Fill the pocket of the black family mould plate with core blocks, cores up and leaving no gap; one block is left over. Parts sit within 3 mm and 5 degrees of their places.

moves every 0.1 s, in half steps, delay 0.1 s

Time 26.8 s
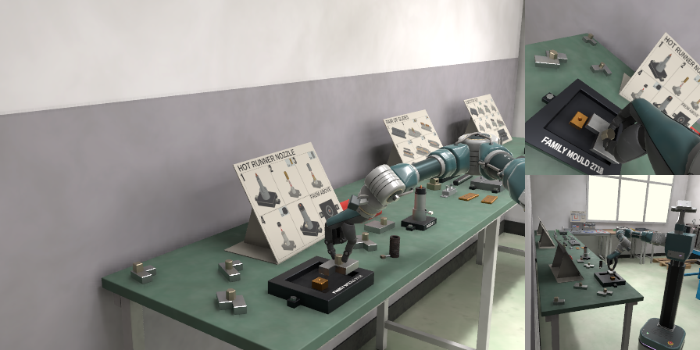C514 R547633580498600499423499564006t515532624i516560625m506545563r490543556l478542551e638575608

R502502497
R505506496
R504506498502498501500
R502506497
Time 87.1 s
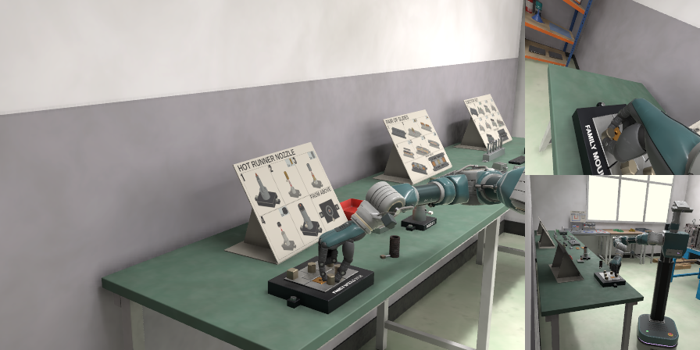C514 R540640566485599493402484490006t516532624i516560626m506545563r490543556l478541551e642599616

R503502499t503520493i503480492
R503500499t501505499i501495499
Rt500499500i500501500
Rt500498500i499501500
Rt500498500i499501500
R501496498t500498500i500501500
R501486498t500493500i500506499m500500502r500499502l500499501
R501472498t499491500i499510499m500497504r500496504l501497503
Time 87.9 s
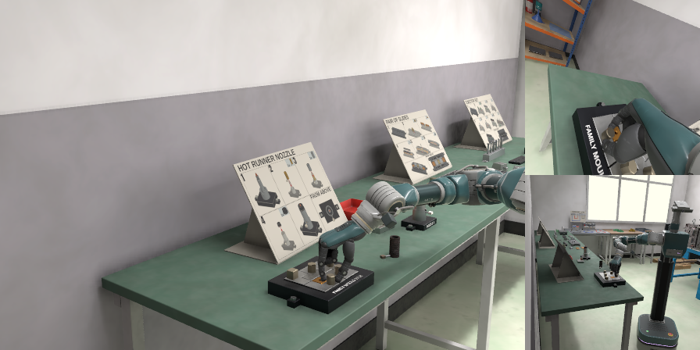C514 R540640566485599493402484490010t516529624i516564626m506545563r490543556l478541551e642599616

R502452497t499494500i499507499m500500505r500499505l501498505e500504500
R505434496t499499500i499502500m500500506r500499503e494502499
R509420494t500496500i500504500m500500506r500500506l500500502e493500500
R517416492t500495500i500505500m500500506l500501503e493496500
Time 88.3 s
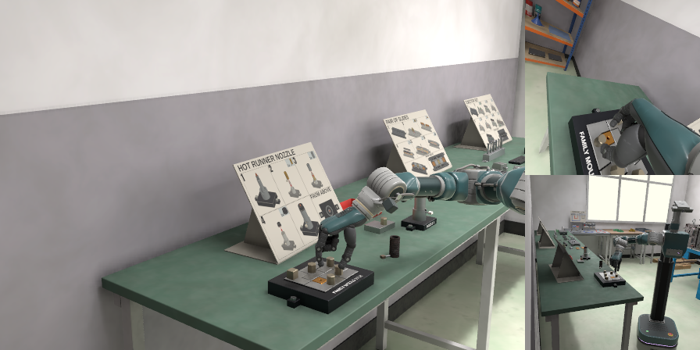C514 R541630566485599493402484490020t515523624i515571625m506544569r490541561l479539555e642599616

R522424488m500500502r500499504l500500504e493498500
R526438485m500500502r500500502l500500503e496500500
R525456487e498502499
R518466490e498502499
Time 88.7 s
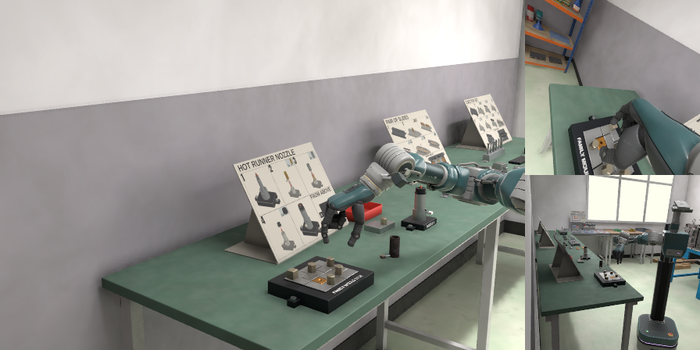C514 R545615564485599493402484490027t515518624i515576625m506543573r490540566l478539559e640599616

R511480493
R506488494
hold
hold
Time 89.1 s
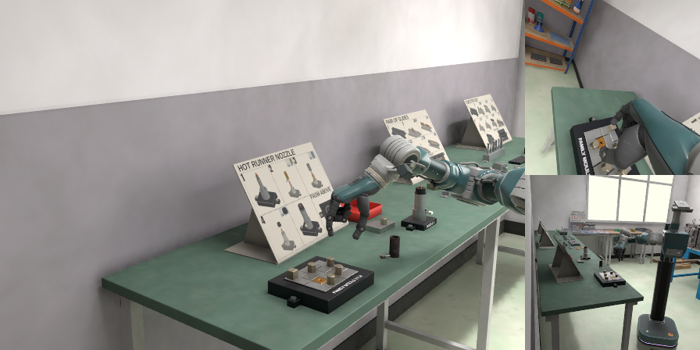C514 R547612563485599493402484490027t515517624i515576625m506543574r490540566l478539559e639599616

hold
hold
hold
R501500498
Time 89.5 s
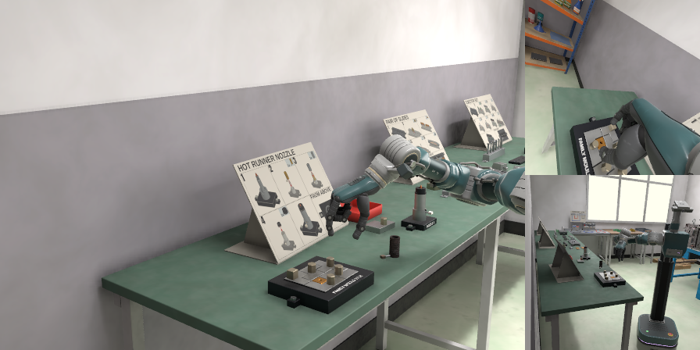C514 R547612563485599493402484490027t515517624i515576625m506543574r490540566l478539559e639599616

hold
R501500498
R501500498
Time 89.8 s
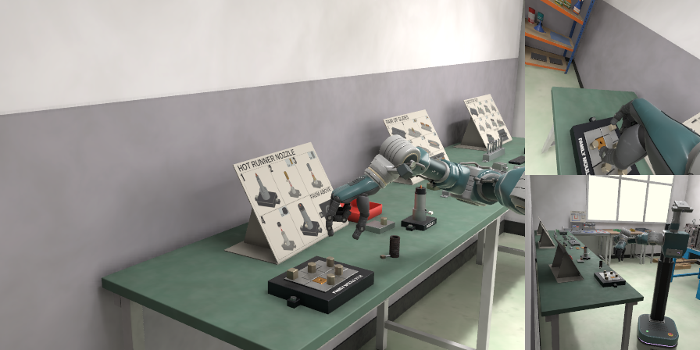C514 R547612563485599493402484490027t515517624i515576625m506543574r490540566l478539559e639599616

hold
hold
hold
hold
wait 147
done
